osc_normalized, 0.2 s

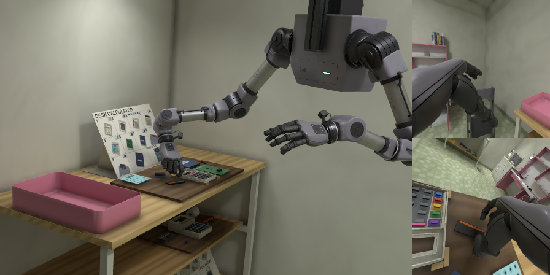R 399 -424 828, 0 0 -100, 6 100 0, 21, tips 15 21 109, 23 72 110, 5 43 74, -11 40 66, -27 38 59. L 436 250 1125, 61 -53 -59, -79 -33 -52, 96, tips 15 12 123, 26 -105 124, 5 -106 125, -16 -106 122, -40 -102 103. Base. Camera 1343 1330 1433, -52 -83 -21, -86 51 7

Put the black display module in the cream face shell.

[-0.020, 0.002, -0.044, 0.000, 0.000, 0.000, 0.55, 0.000, 0.000, 0.000, 0.000, 0.000, 0.000, 0.000, 0.000, 0.000, 0.000, 0.000, 0.000, 0.000, 0.000, 0.000, 0.000, 0.000, 0.000, 0.000, 0.000, 0.000, -1.00, 0.000, 0.000, 0.000, 0.000, 0.000, 0.000, 0.000, 0.000, 0.000, 0.000, 0.000, 0.000, 0.000, 0.000, 0.000, 0.000, 0.000, 0.000]
